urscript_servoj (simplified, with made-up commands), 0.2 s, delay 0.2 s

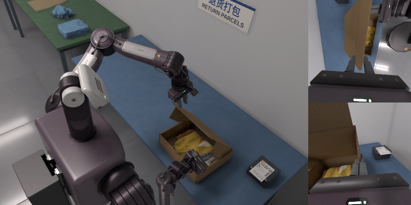R joints 9 26 -54 99 50 -28 22, 585 -131 993, 97 -6 -23, -7 -100 -4, 3. L joints 123 20 -113 89 -72 19 67, 566 73 1197, 24 -4 -97, -97 2 -24, 24. Torso joints 844. Base. Camera -97 -502 2042, 46 55 -70, 78 -62 4
right: servoj([0.1657, 0.4564, -0.9344, 1.7342, 0.8658, -0.4928, 0.3904])
right: rq_move(249)
left: servoj([2.1470, 0.3550, -1.9700, 1.5522, -1.2580, 0.3273, 1.1725])
left: rq_move(199)
set_torso([0.844])
set_base([0.000, 0.000, 0.0000])

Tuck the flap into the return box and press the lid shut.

right: servoj([0.1646, 0.4589, -0.9319, 1.7373, 0.8584, -0.4960, 0.3986])
right: rq_move(246)
left: servoj([2.1013, 0.2523, -2.0082, 1.3457, -1.2544, 0.3782, 1.0684])
left: rq_move(104)
set_base([0.000, 0.000, 0.0001])
